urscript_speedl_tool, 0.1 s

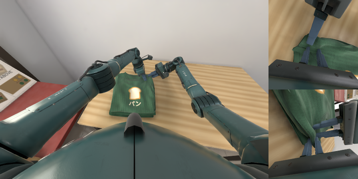R 121 457 516, -75 64 14, -63 -77 11, 11. L 82 459 502, 42 91 1, 1 1 -100, 24. Base. Head 0 50. Camera 525, 0 77 64, 100 0 0

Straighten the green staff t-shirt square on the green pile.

speedl(in_tool([0.000, 0.000, 0.000, 0.00, 0.00, 0.00]), a=5) # right
rq_move(222) # right
speedl(in_tool([0.000, 0.000, 0.000, 0.00, 0.00, 0.00]), a=5) # left
rq_move(199) # left
set_base([0.000, 0.000, 0.00])
set_head([0.00, 0.00])
